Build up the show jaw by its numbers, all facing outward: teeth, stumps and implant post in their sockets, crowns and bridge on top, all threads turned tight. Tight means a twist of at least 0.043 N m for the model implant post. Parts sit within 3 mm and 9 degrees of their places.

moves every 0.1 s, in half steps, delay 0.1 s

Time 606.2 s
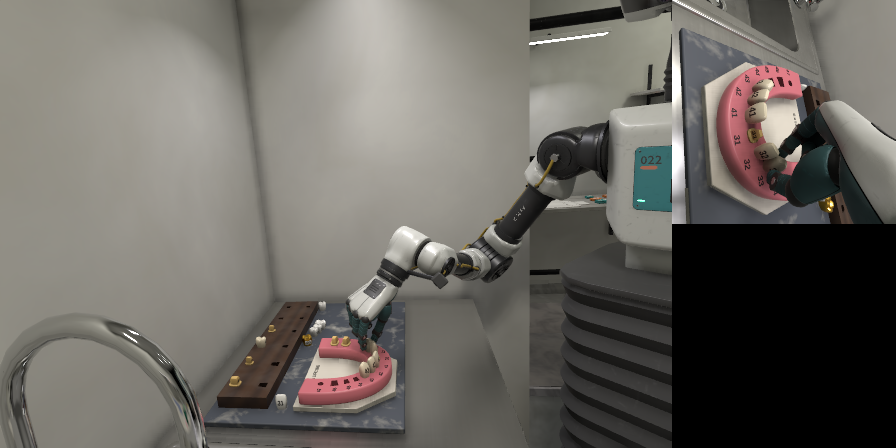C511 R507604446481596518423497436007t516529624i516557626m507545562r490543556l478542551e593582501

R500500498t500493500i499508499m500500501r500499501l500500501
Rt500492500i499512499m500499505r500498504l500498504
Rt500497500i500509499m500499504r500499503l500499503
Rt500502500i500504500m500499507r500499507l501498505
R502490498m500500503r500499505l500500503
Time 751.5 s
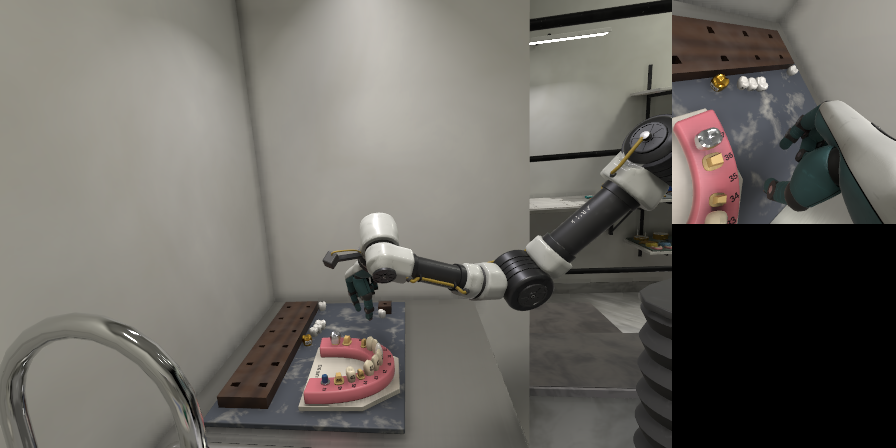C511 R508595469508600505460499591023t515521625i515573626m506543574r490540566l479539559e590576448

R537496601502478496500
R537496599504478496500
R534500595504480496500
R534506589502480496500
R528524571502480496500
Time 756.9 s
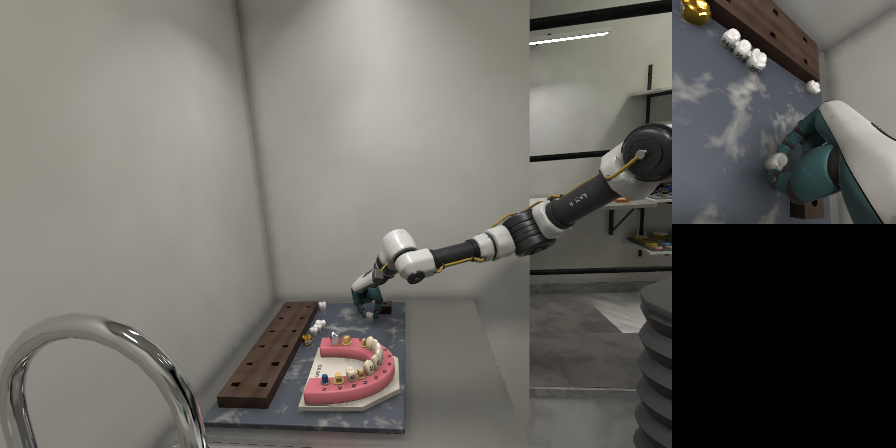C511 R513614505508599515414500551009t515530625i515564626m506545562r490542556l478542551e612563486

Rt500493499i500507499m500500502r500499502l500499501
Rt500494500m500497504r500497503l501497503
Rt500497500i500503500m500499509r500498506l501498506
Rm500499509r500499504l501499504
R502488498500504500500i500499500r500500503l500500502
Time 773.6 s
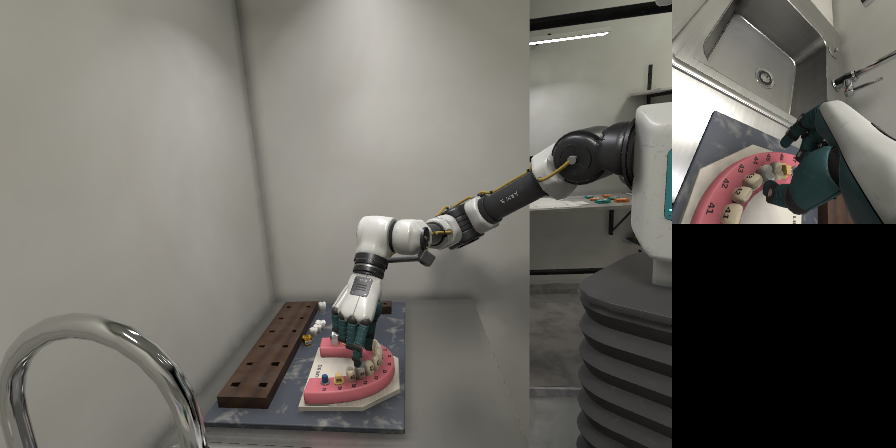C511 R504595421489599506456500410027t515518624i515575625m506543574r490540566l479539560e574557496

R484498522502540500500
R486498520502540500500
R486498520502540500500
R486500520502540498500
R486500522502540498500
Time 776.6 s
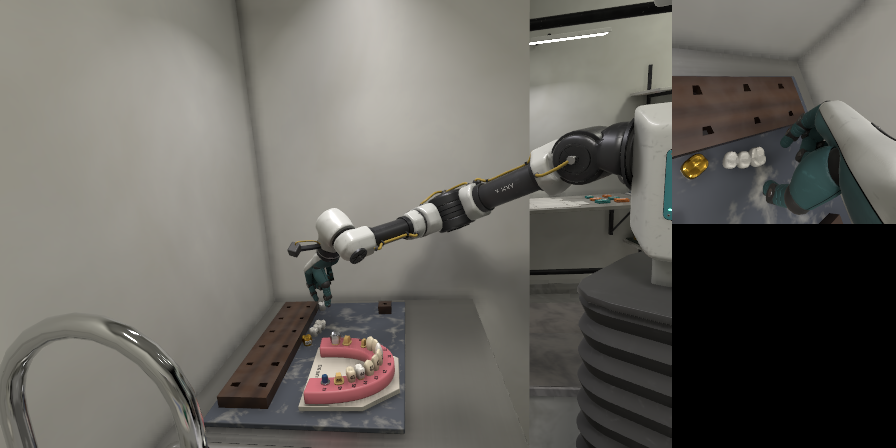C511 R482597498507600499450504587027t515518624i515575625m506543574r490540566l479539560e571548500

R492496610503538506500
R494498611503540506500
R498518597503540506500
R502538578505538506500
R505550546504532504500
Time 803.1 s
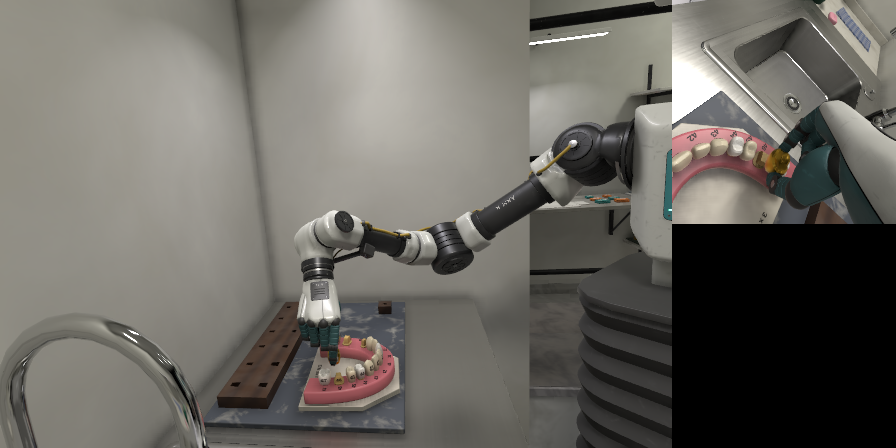C511 R491596422500600500503500400012t515527624i515565625m507544563r490541557l479540552e560565472

R506500495
Rr500502499l500501499
hold
hold
R502498500
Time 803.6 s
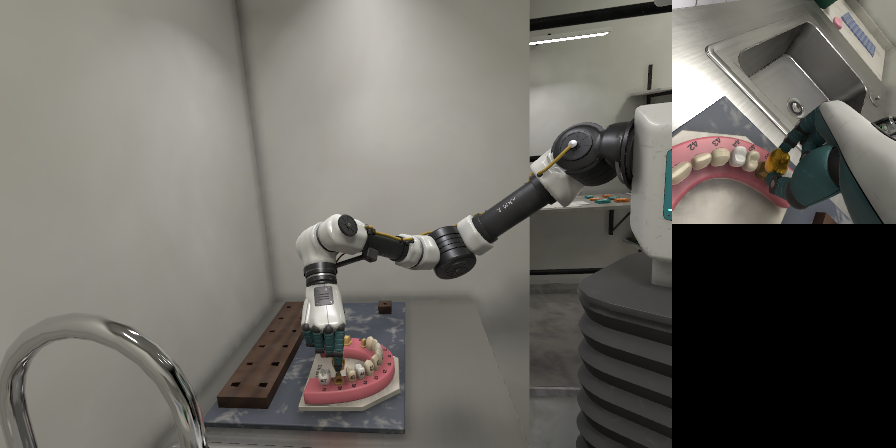C511 R492597420500600500505500400012t515527624i515565625m507545563r490543556l478542551e560566471

R500502500498500502500
R500504500
R502506502
R502506500
R502508500
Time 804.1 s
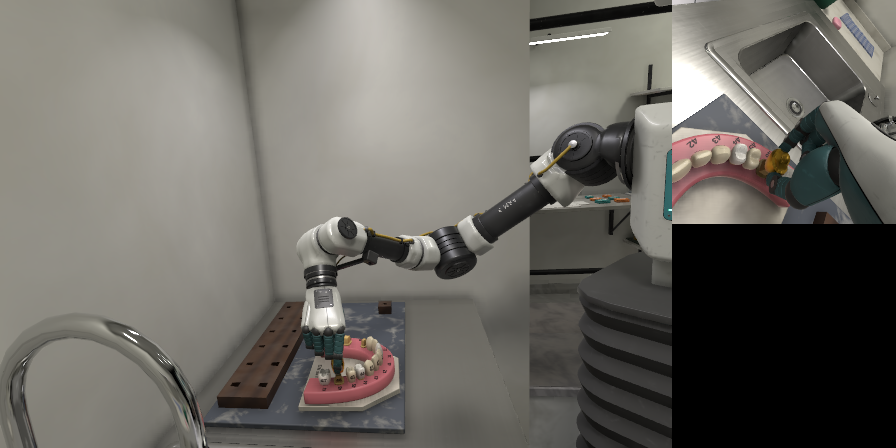C511 R491599420499600499505499400012t515527624i515565625m507545563r490543556l478542550e561566471

R502506498
R504506498
R504506498
R502508500
R502508500
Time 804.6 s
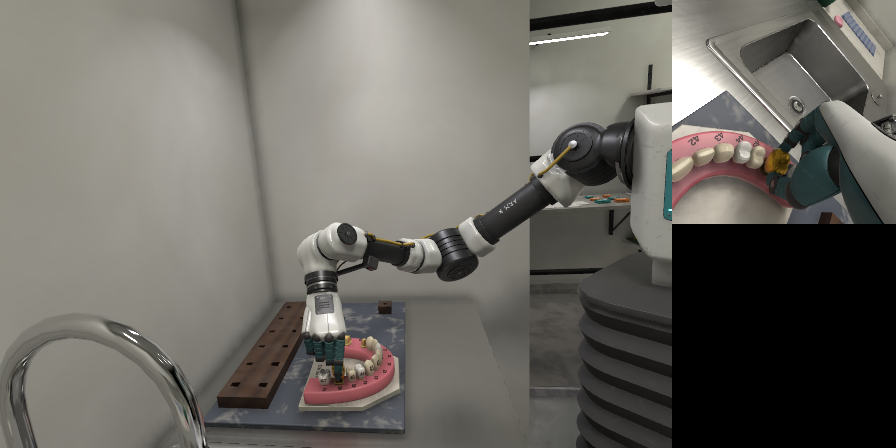C511 R491602420499600499505499400012t515527624i515565625m507545563r490543556l478542550e561568471

R502506500
R504506500
R504506500
R502504500
R502500500
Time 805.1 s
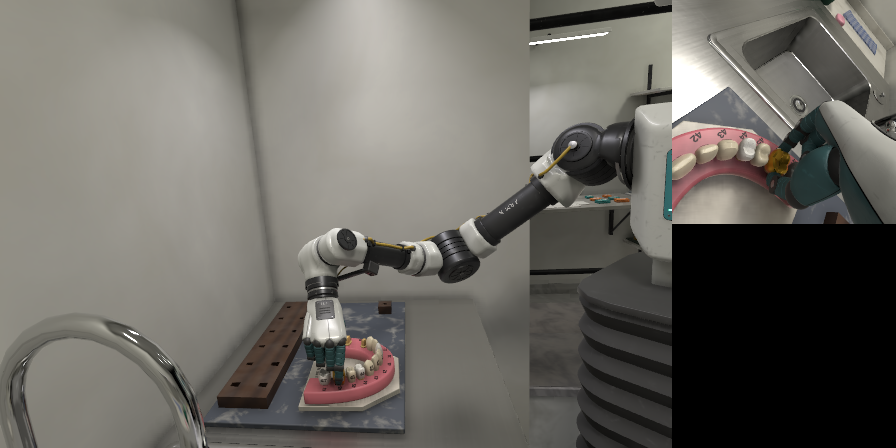C511 R491604420499600499505499400012t515527624i515565625m507545563r490543556l478542550e562568470

R504496500
hold
hold
hold
hold
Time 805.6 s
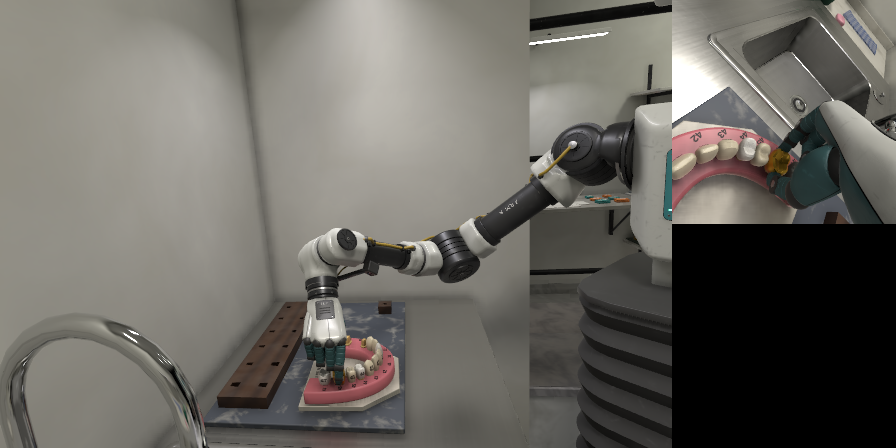C511 R492604420499600499505499400012t515527624i515565625m507545563r490543556l478542550e562568470

hold
Rt501509498i502491498
Rt500502500i500498500
Rt500498500i500502500
Rt500496500i500503500
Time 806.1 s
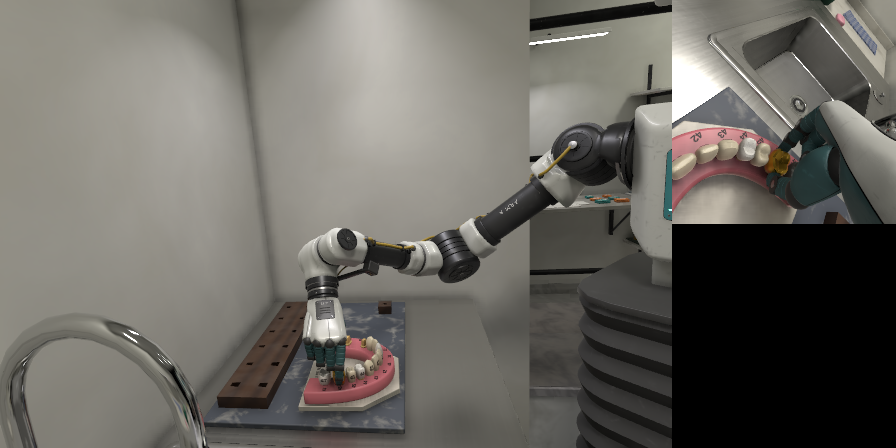C511 R492604420499600499505499400014t515527624i515566625m507545563r490543556l478542550e562568470

R502498500i500503500
hold
R502496498i500503500m500499504r500498504l500499503
Rt500498500i500503500m500499506
R502490498t500492500i500509500r500498507l501498506
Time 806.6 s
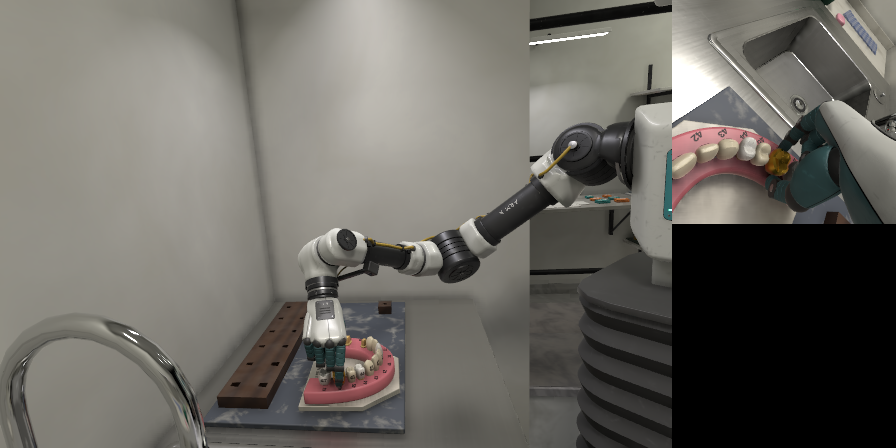C511 R491604420499600499505499400019t515523624i515570625m507544564r490542558l478541552e562568470

R502472500t500480500i500520500m500500506r500500504l500499503
R498458504t500479500i500521500m499500506r500500504
R482456518500504504500t500484500r500500502l501499503
R469462530501506506500r500500502
R467472534501506506500i500502500m500500501r500500502
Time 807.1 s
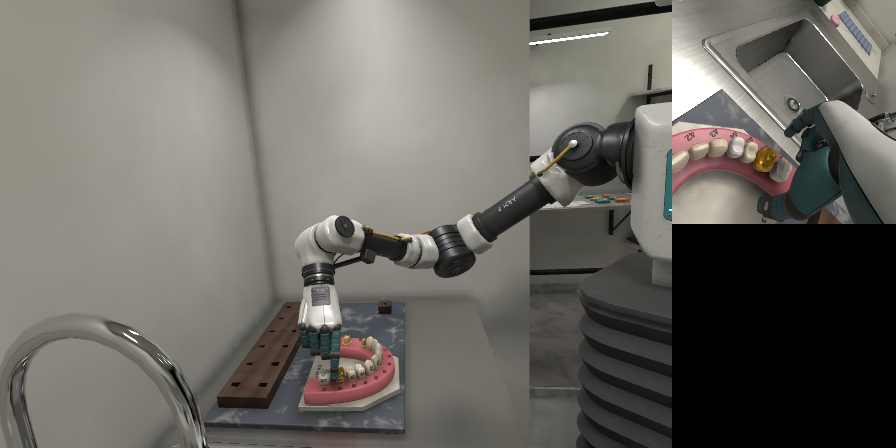C511 R488596423497600500502500400053t515501624i515593625m506544573r490541564l479539558e559564472

R477484525500504504500l500500502
R487492513r500499501
R498494502500502502500r500499501
hold
hold
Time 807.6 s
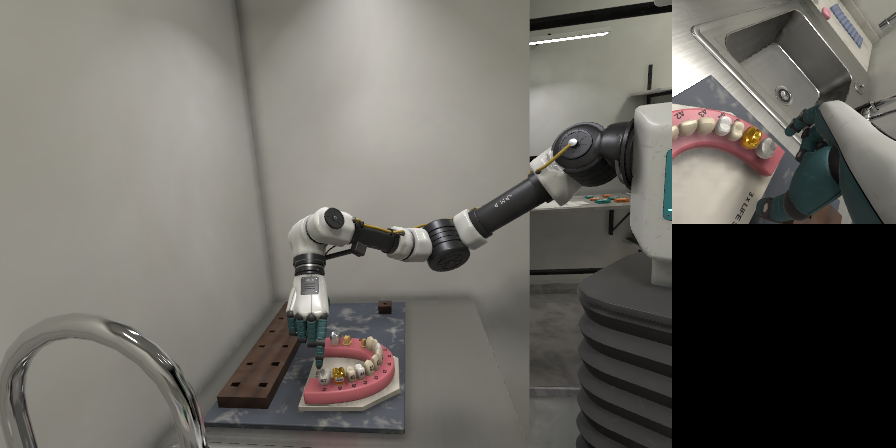C511 R484595427495600500500500400054t515500624i515594625m506544574r490540566l479539560e558562473

R502496500
B500500493
B500499478
B500498460
B500498447
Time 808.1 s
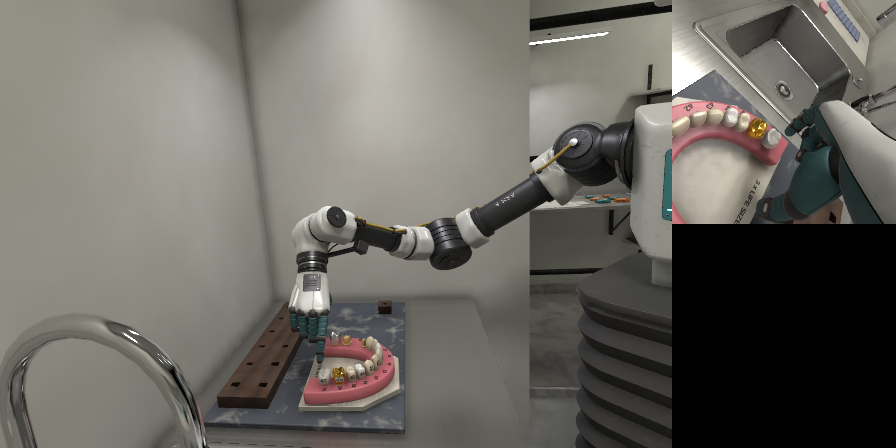C511 R485595434495600500496500400054t515500624i515594625m506544574r490540566l479539560e560562475

B501498440
B501498442
B500498451
B500499466
B500500486
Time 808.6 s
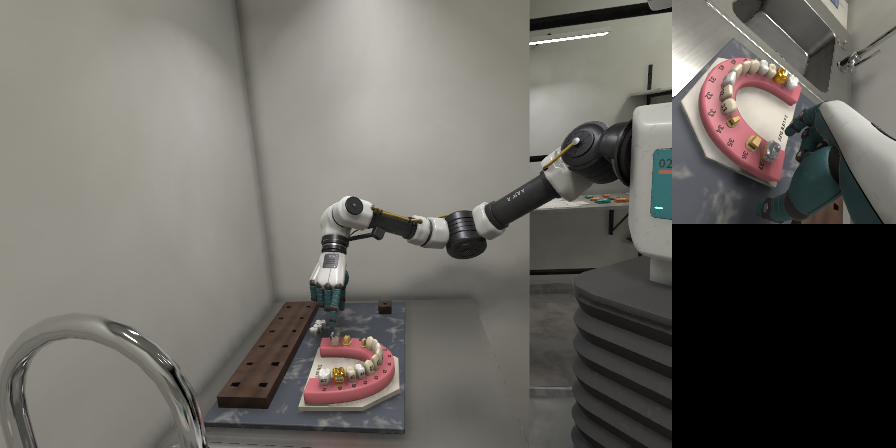C511 R493595466495600501476500403054t515500624i515594625m506544574r490540566l479539560e575562492

hold
hold
hold
hold
hold
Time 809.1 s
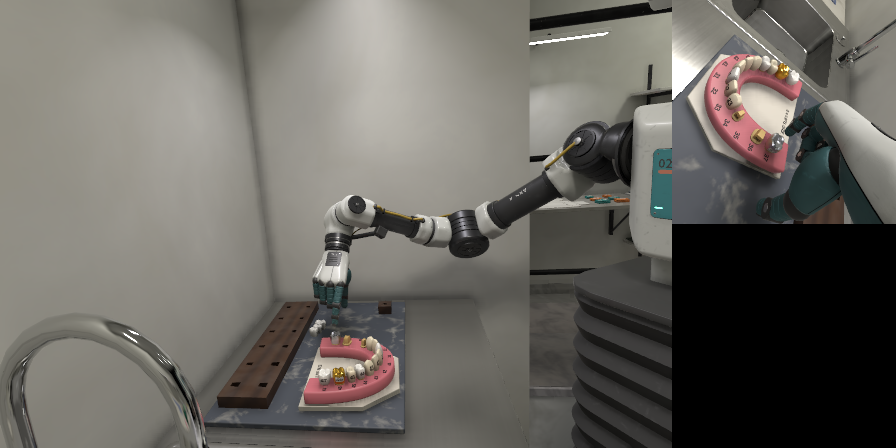C511 R494595468495600501475500403054t515500624i515594625m506544574r490540566l479539560e577562494

R492506517500502502500
R478516539503506506500
R465526562503510508500
R456532575503512510500
R453536582503514512500
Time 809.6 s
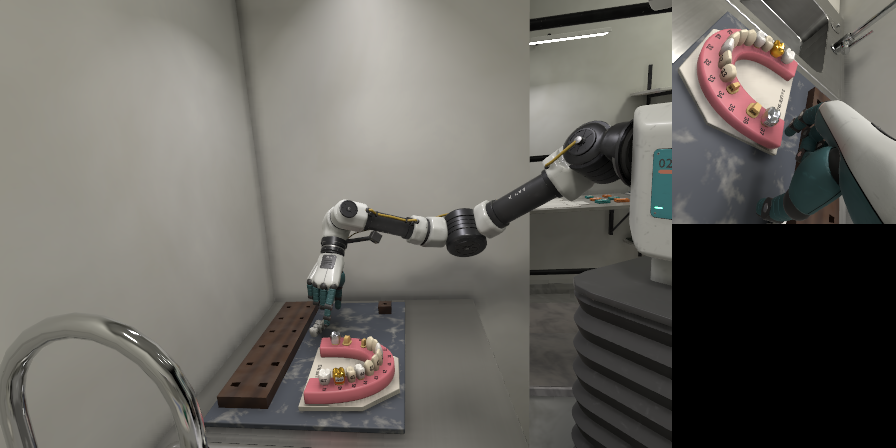C511 R488599477491600502470500405054t515500624i515594625m506544574r490540566l479539560e576561493

R454534577505512511500
R465526562505510510500
R475518545505508508500
R488508523
hold
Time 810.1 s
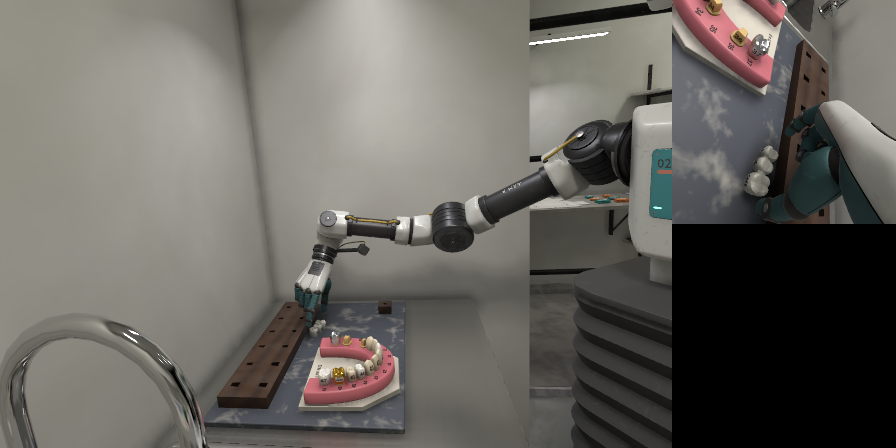C511 R478607494485599506462500408054t515500624i515594625m506544574r490540566l479539560e567555488

hold
hold
R504506498t500503500i500499500
R504518496t500508501i500494501r500500499l500500499
R505524493t500503500i500499500r500501500l501500500
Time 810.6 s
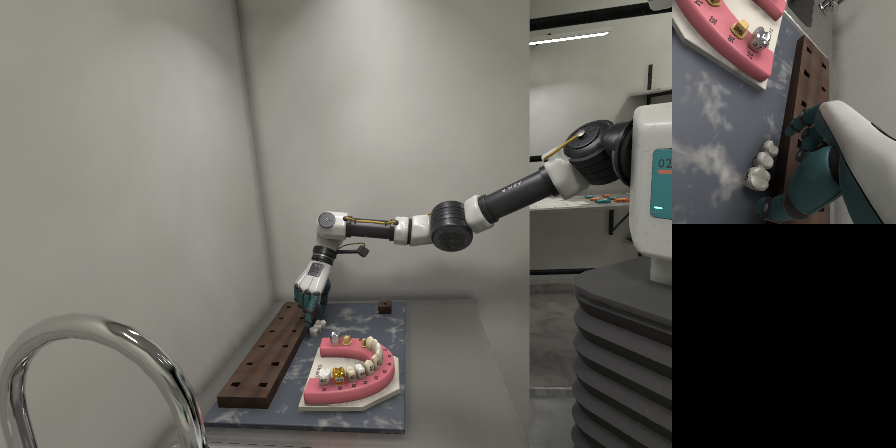C511 R478609494484598507461500408052t515501624i515593625m506544574r490540566l479539560e566555487

R506520495500498500500i500498500r500501500
R506514497t500498500r500500501
R504508498
R504504500
hold
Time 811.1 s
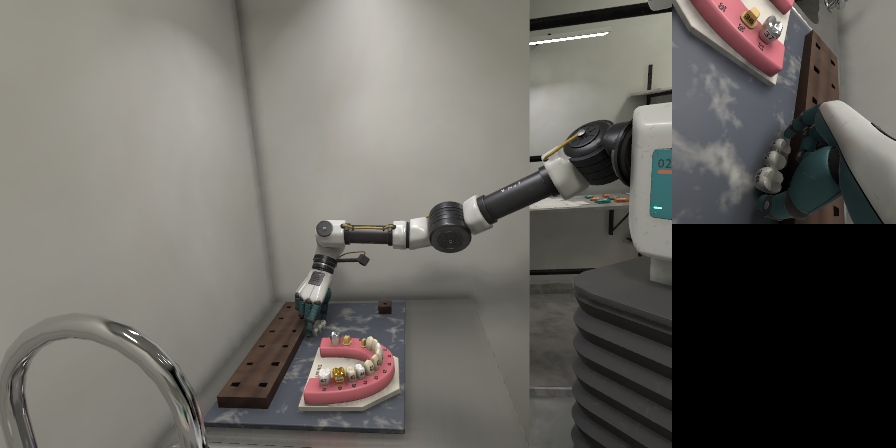C511 R478614494484599507462500407049t515503624i515590625m506544574r490540567l479539560e564554484

hold
Rt500505500i500495500
hold
hold
Rt500504500i500495500
Rt500504500i500495500
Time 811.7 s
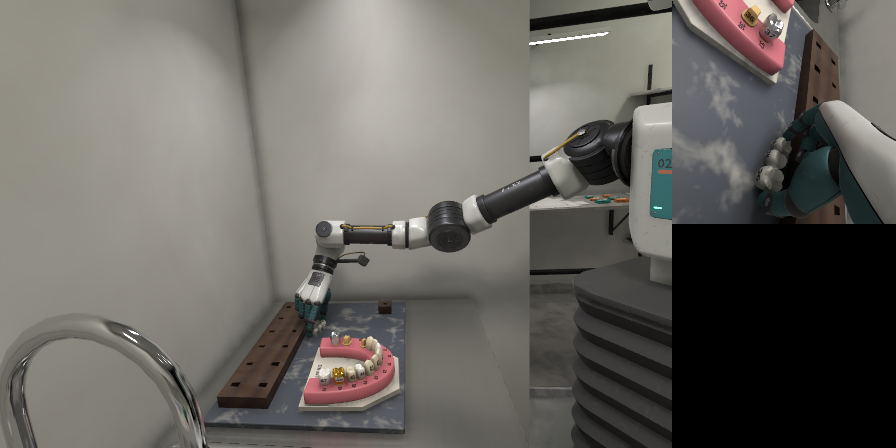C511 R478614494484599507462500407043t515507624i515586625m506544574r490540567l479539560e564554484

Rt500504500i500495500
Rt500499500i500499500
Rt500506500i500494500m500500499r500500498l500500499
Rt501512499i501488499m500500497r500500497l500500497
Rt501517499i501484498
R508492495m500500497r500500497
R509484489500492500500t501517498i502483498m500500497r500500497l501500497
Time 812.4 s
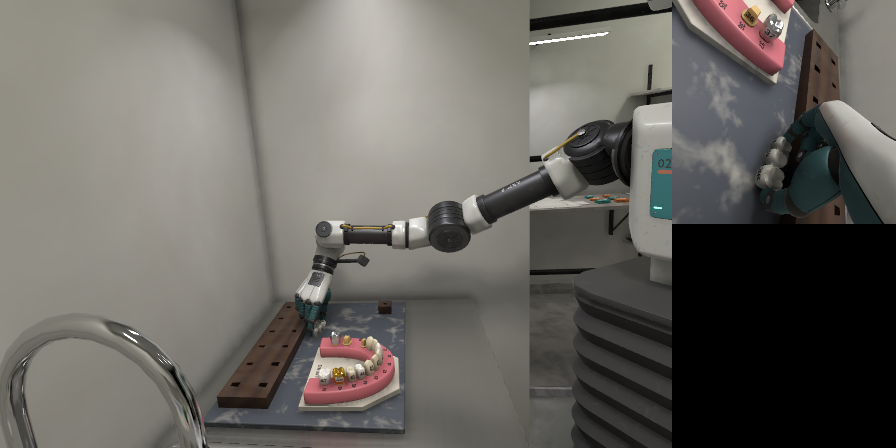C511 R477614494484599507462500407037t515511624i515581625m506544572r490540564l479539558e564554484

R512478481500482500500m500500497
R513480468500474502500m500500497r500500497
R516492462500472500500m500500497r500500497l500500498
R515504468500474500500
R510510481500480500500m500500497r500501497l500501498
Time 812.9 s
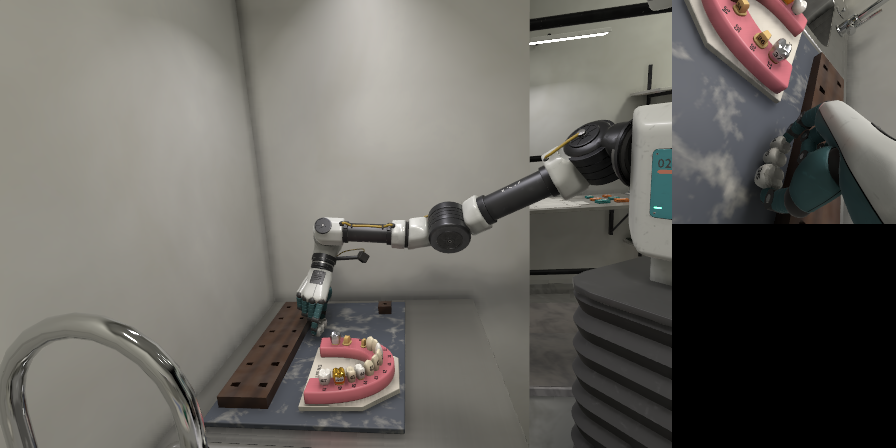C511 R480612488483599503480500402036t515511624i516581625m506544567r491540560l479539554e562554482

R509508489500488500500
hold
Rm500501498r499501499l500501499
hold
hold
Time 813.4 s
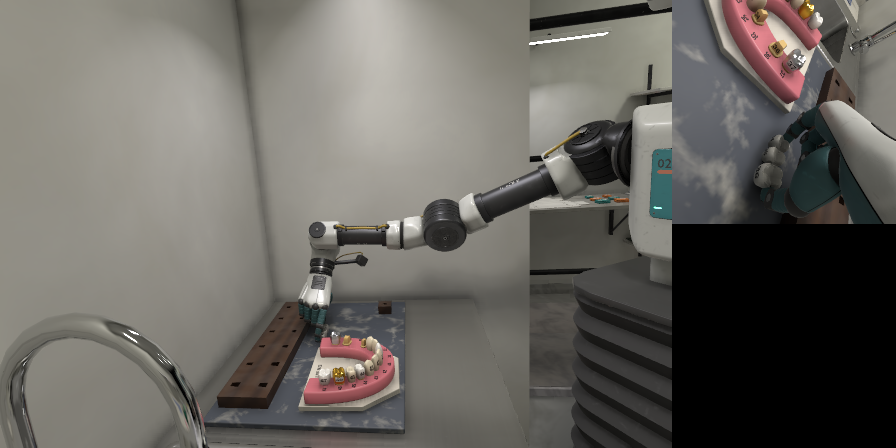C511 R480614486483598502487500401035t515512624i516580625m506544564r490541557l479540552e560552479

Rr500501499l500501499
hold
hold
R508494497
hold
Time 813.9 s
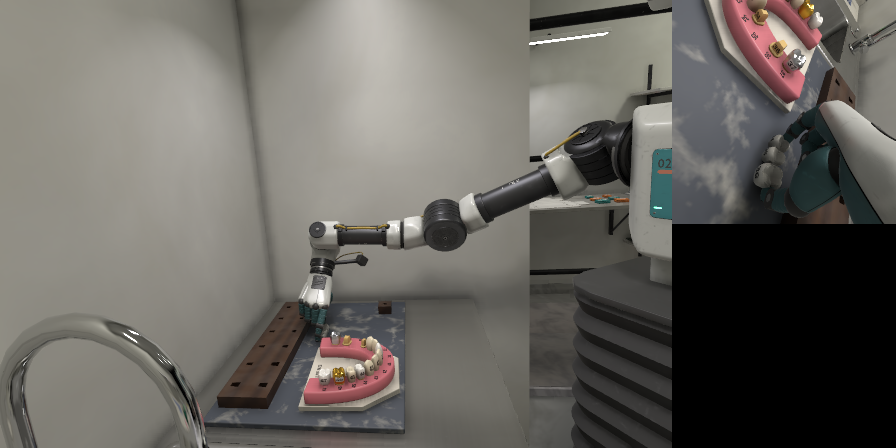C511 R480614486483599502487500401036t515512624i516580625m506545563r490542556l478542551e560552480

hold
hold
Rt501512499i500488498r500501500
Rt500504500i500496500
Rt500499500i500501500r500499500
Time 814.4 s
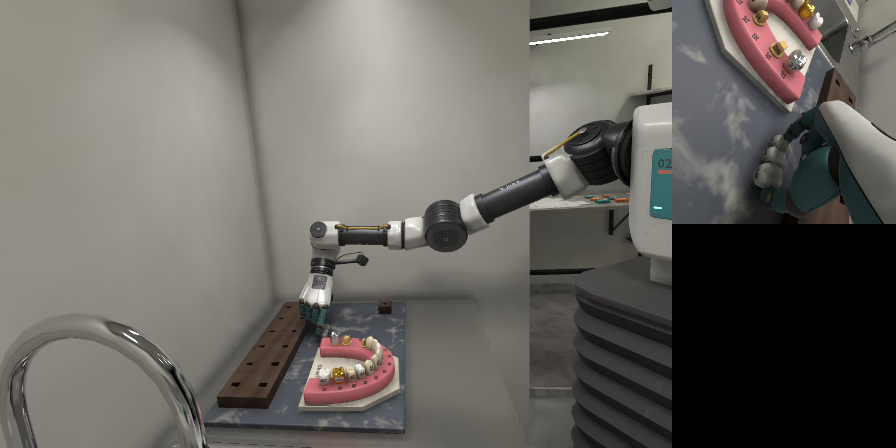C511 R480614486483599502487500401036t515512624i515580625m506545563r490542556l478542551e561552480

Rt500497500i501503500r500499500
Rt500495500i501505500
Rt500492500i500509500m500499505r500500503l500499504
Rt500494500i500507500m500500506r500499504l500499503
Rt500497500i499504500m500500507r500499508l501498506
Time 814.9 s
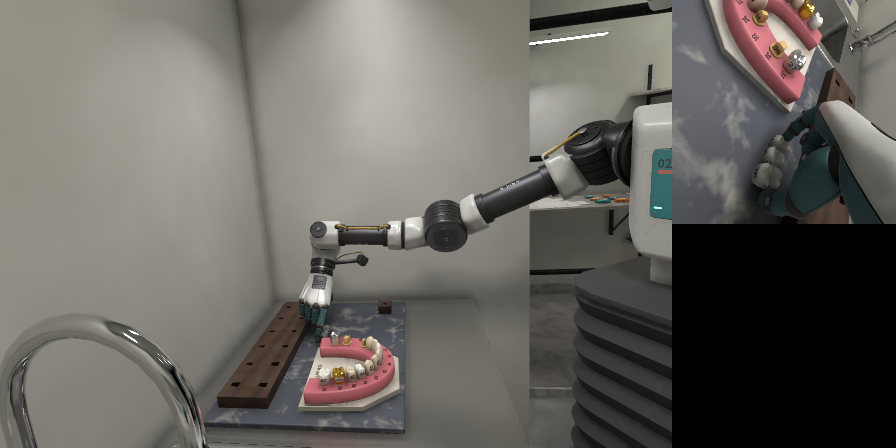C511 R480614486483599502487500401044t515506624i516586626m506545564r490542557l478541551e561552480

R506494497m500500506l500499503
R504484498500506500500t500501500m500499505l500500503
R504474498500514500500m500499504r500500502l500500502
R506476499500524498500
R506484497500534496500r500500501
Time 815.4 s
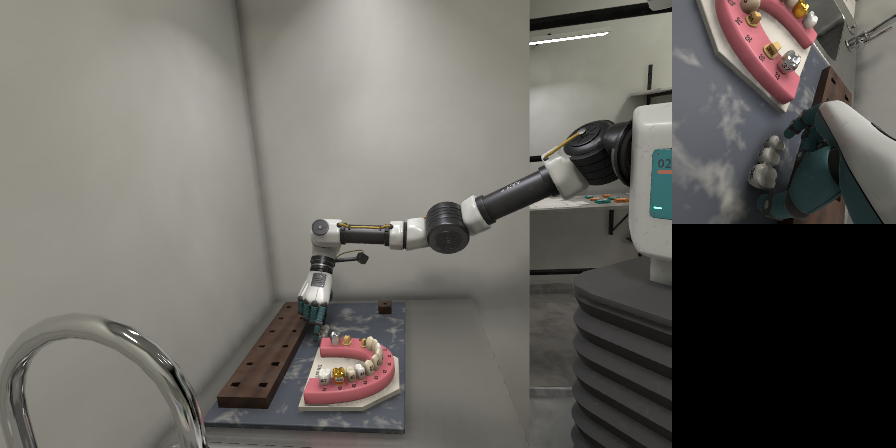C511 R480611486483599503480500402048t515504624i515590626m506543574r490540565l478540558e566557484

R506490497498538496500l500500501
R504494496498538496500
R502494498498538496500
R502494498498538496500t500506500i500495500l501499501
R502492498498538498500t500512500i500489500
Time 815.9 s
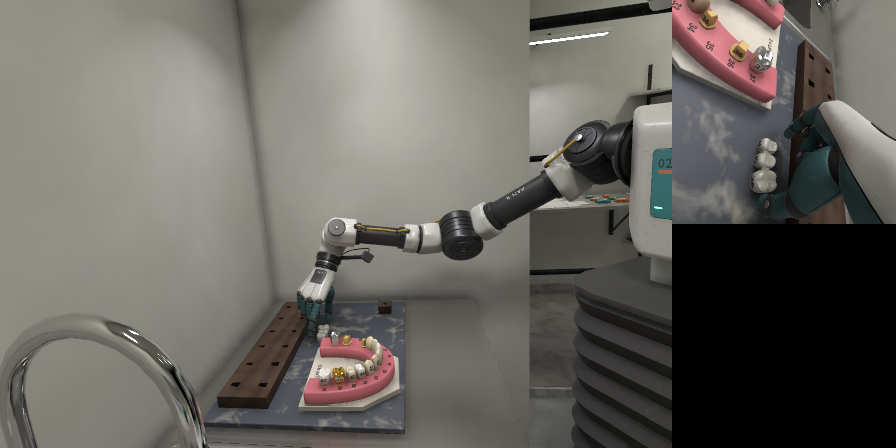C511 R480610486489599507449500414048t515504624i515590626m506543574r490541566l478540559e574562490

R504492498498538498500t500512500i500489500
R504492498498538496500t500511500i500489500
R502494500498538496500t500503500i500497500
R500494498496540498500t500501500i500496500
R502494498496540498500t500502500
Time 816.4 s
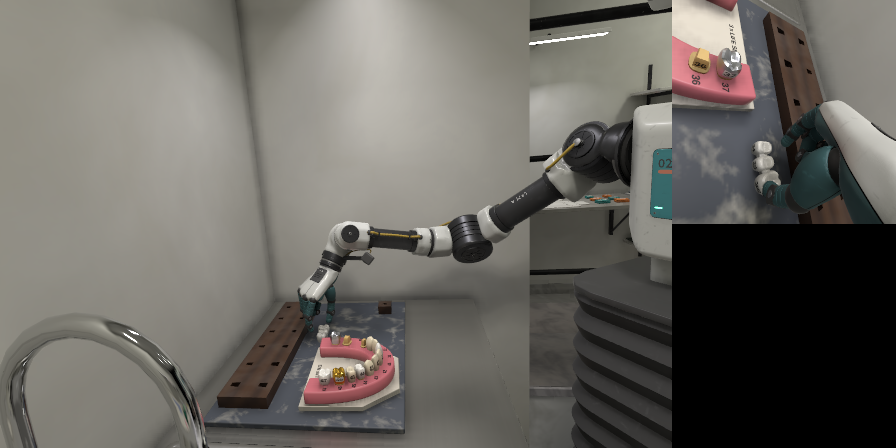C511 R481609486494600507426500433027t515518624i515577626m506543574r490540566l479539560e579565492

R502492498496538498500i501493499
R502492498498538498500i500498500
R502492498498538498500t500505499i500494499m500500499l500500499
R504494498496538498500t500501500i500502500m500501500l500501500
R502494500496538498500
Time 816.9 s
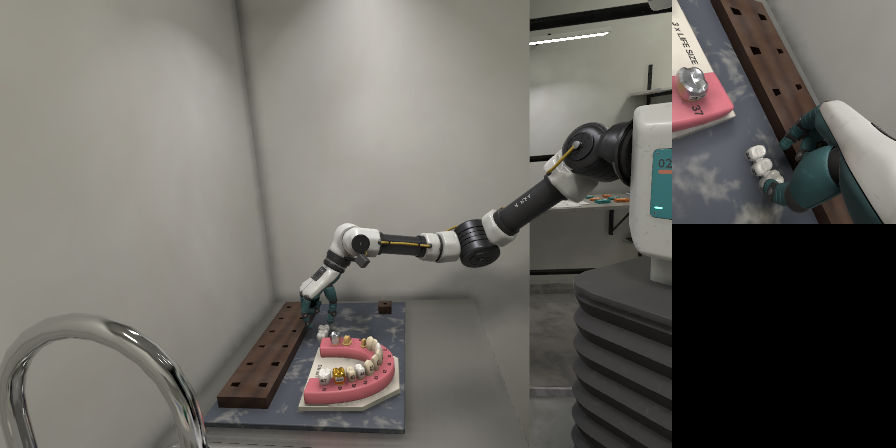C511 R480608486498600506407500463023t515520624i515573625m506543574r490540566l479539560e583569492

R502494500496538498500t500498500m500500501
R502494498496540498500t500499500
R504494498496538500500
R502494498496538500500l500499500
R504494498496536500500
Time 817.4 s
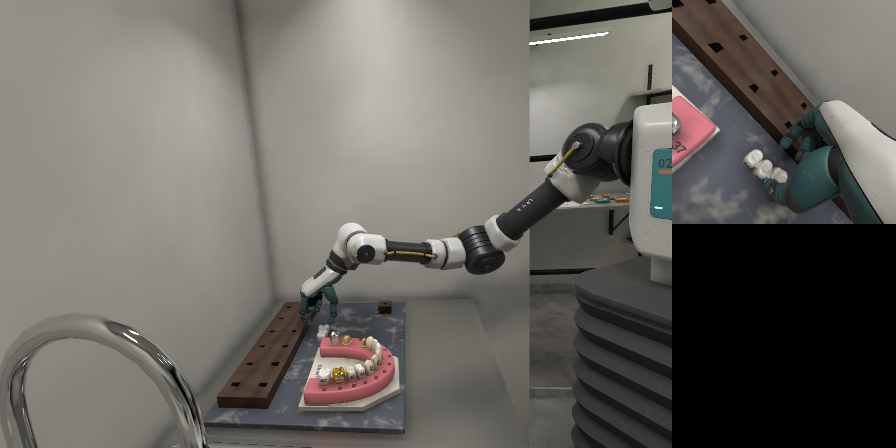C511 R481607486500600502400500496024t515520624i516574625m506543574r490540566l479540560e584572489

R502496496498522500500
R502496498500508500500
hold
hold
hold
hold
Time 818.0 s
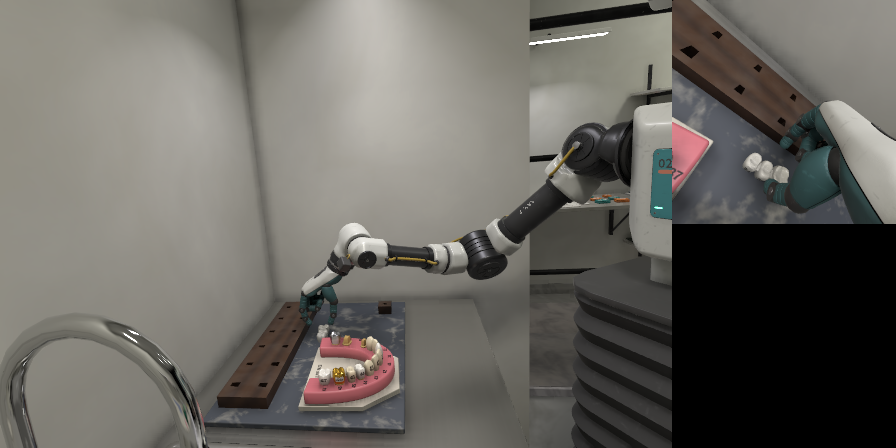C511 R481607486500600500401500513024t515520624i516574625m506543574r490540566l479539560e584574487

R500496500
R500498500
hold
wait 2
R506508495t500502500i499499500
R510518495500502500500t500507499i500494499m500500498r500500499l500501499
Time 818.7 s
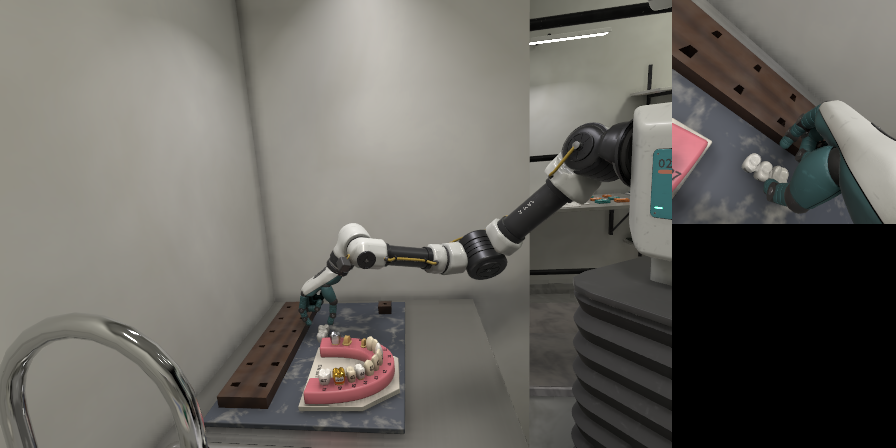C511 R480608486500600500401500513024t515520624i515574625m506543574r490540566l479539560e584574486

R510524495t500502500i500499500m500500499r499500500l500501500
R506520497t501507499i501493499m500500498r500500499l500500499
R504516498t500501500i500500501m500500501r500500501l500500501
R502510498t501506499i501494499m500500499r500500499l500500499
R502504498t500497501i499502501m500500502r500500501l500500501
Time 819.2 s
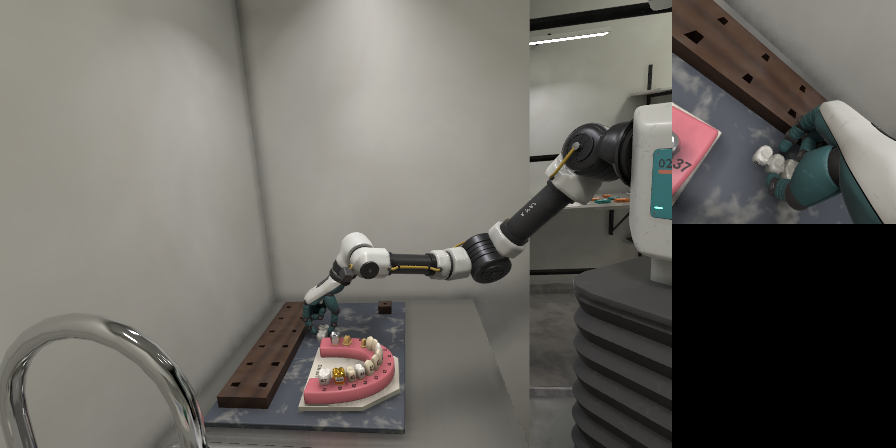C511 R482613485500600500401500514016t515526624i516570625m506543573r490540565l478539559e586576485

hold
Rt500495501
Rt500504500i500495500
hold
Ri500494500
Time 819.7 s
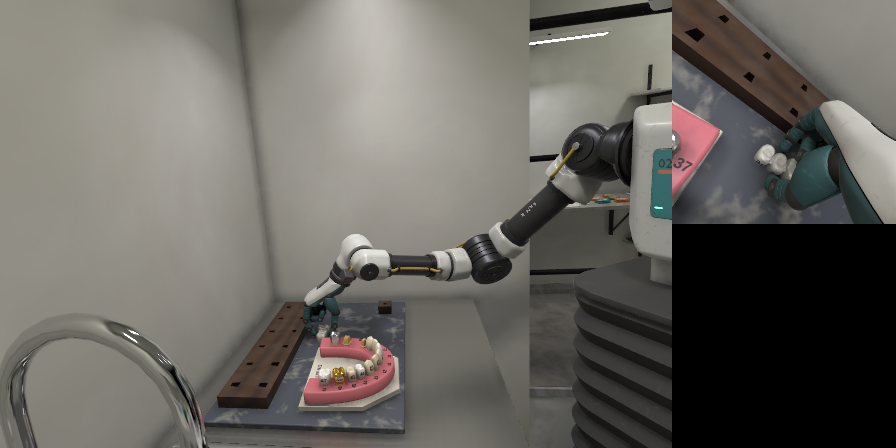C511 R482614485500600500401500514016t515525624i515569626m506543574r490540566l478539560e586577485

Rt500504500i500495500
Rt500504500i500495500
Rt499500500i500498499
Rt500505499i501493498m500500499r500500499l501500499
Rt501511497i502487496m500500497r500500497l501500497
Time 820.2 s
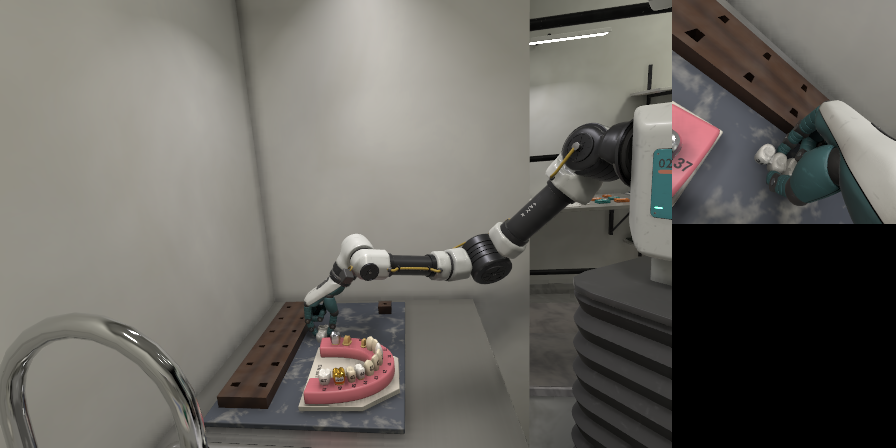C511 R482614485500600500401500514011t515528625i515564626m506543575r490540566l478539560e586577485

R502494500500498500500t501516495i502485495
R502476500500488500500t502516495m500500497r500500497
R502456498500476500500t501516495i502485495m500500497r500500497l501500497
R504442496500468500500m500500497
R507440491500462500500m500500497r500500497
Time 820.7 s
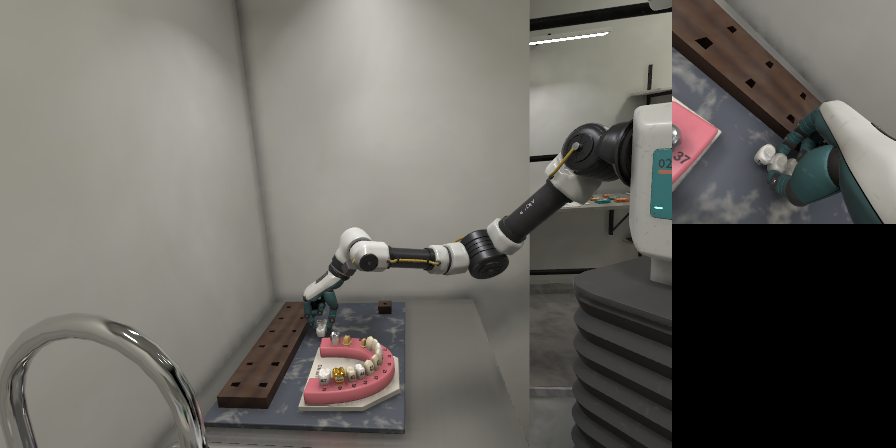C511 R482609485500600500400500503008t515530624i515562625m506543570r490540562l479539556e585574488

R514446480500460500500m500500497r500500497l500500498
R521452470500460500500
R526464461500460500500t502515495m500500497r500501497l500500498
R529472457500460500500
R531482454500460500500m500500497l500501498
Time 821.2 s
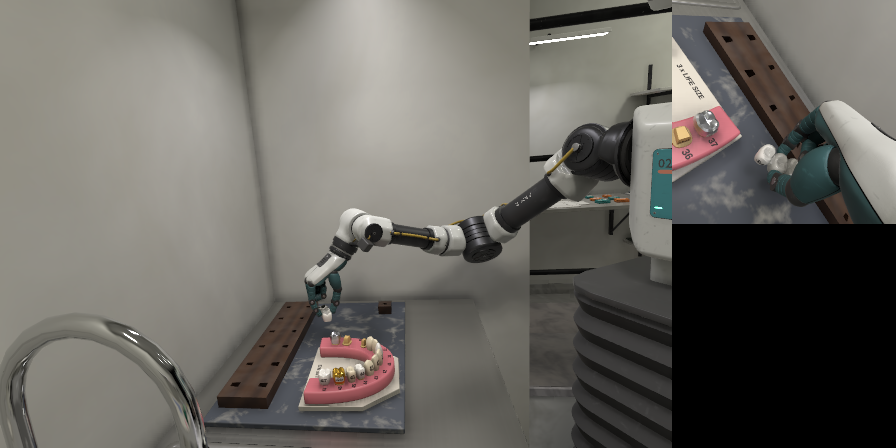C511 R486598479500600501405500468008t515530624i515562625m506544566r491540558l479539553e586567497

R531486450500458500500
R531490450498458500500m500501498r499501499
R531490450498460500500
R533492450500460500500r499501499l500501499
R533492450500460500500
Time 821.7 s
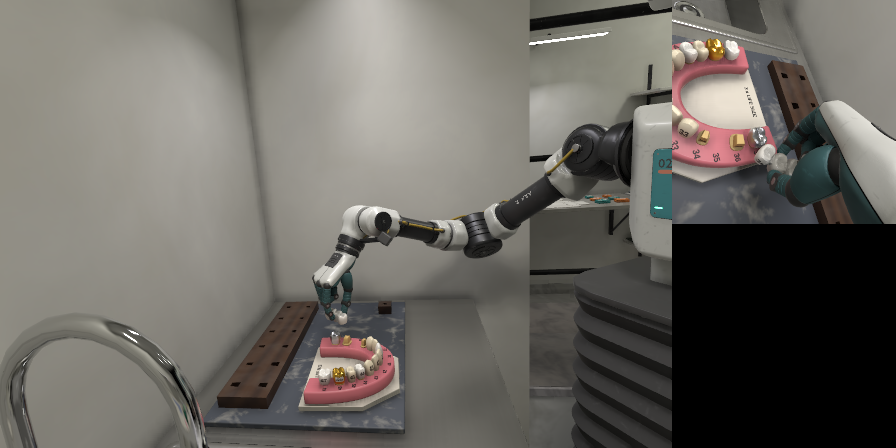C511 R493595467499600500423500436009t515530624i515562625m507545563r490542556l479540551e587565499

R531492450500460498500
R531496452500460498500
R525504457500466500500
R520510466498472500500
R512508483500484500500
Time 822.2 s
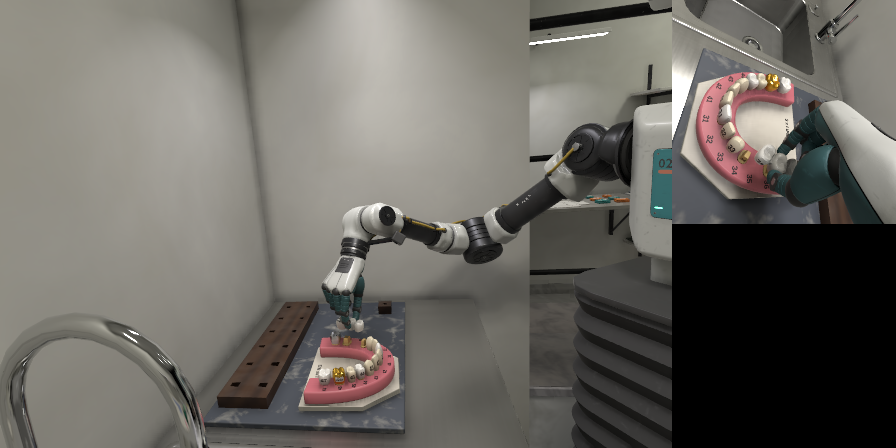C511 R501596454500600500450500413009t515530624i515562625m507545563r490542556l478541551e585568495

R505502493
hold
hold
R504498498
R506500497500500504500
R506504497
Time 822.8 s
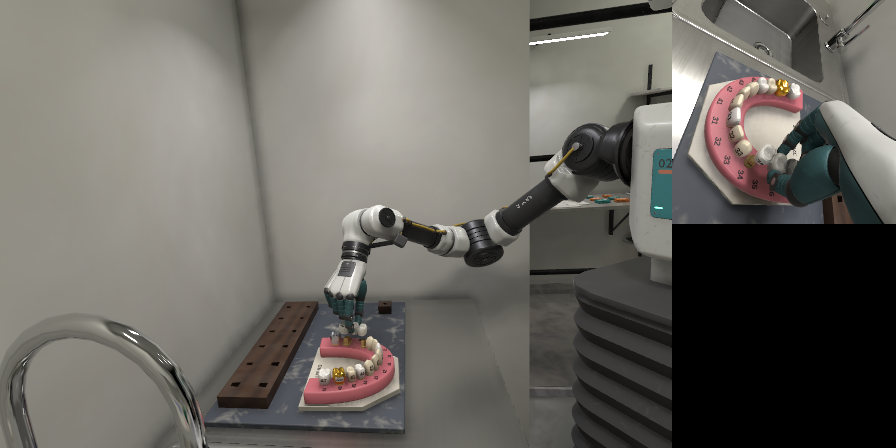C511 R502597454500600500453500412009t515530624i515562625m507545563r490542556l478541551e585569494

R504506500
R502508498
R500510498
R500510498
R502508498
